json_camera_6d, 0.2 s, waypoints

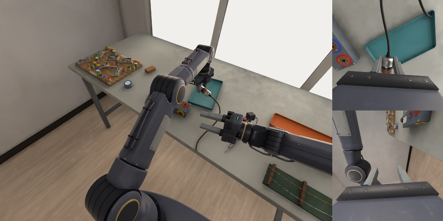R 137 36 573, -87 -25 43, 14 70 70, 55. L 196 -120 866, 14 57 81, 82 -53 24, 30. Camera 656, 0 -66 -75
{"right": {"position": [0.137, 0.036, 0.573], "rotation": [0.475, -0.664, 0.577, 0.137, 0.704, 0.697], "gripper": 0.055}, "left": {"position": [0.196, -0.120, 0.866], "rotation": [-0.560, -0.628, 0.540, 0.817, -0.526, 0.236], "gripper": 0.030}}

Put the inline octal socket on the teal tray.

{"right": {"position": [0.137, 0.036, 0.573], "rotation": [0.475, -0.664, 0.578, 0.137, 0.704, 0.697], "gripper": 0.055}, "left": {"position": [0.203, -0.115, 0.884], "rotation": [-0.559, -0.630, 0.539, 0.817, -0.527, 0.232], "gripper": 0.000}}
